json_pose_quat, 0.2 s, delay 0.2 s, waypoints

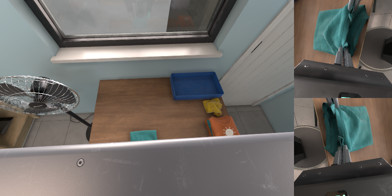R 131 -62 40, 52 40 -76, 83 0 56, 4. L 132 73 41, 51 -41 -76, -83 0 -56, 5. Base. Camera 115 -4 854, 48 -3 -88, -6 -100 0
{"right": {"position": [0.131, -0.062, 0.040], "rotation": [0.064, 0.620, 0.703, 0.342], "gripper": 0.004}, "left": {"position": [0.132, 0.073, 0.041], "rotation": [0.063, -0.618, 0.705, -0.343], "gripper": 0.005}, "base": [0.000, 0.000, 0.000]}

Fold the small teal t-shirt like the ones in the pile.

{"right": {"position": [0.128, -0.063, 0.039], "rotation": [0.086, 0.620, 0.700, 0.343], "gripper": 0.001}, "left": {"position": [0.129, 0.073, 0.040], "rotation": [0.085, -0.617, 0.703, -0.343], "gripper": 0.002}}
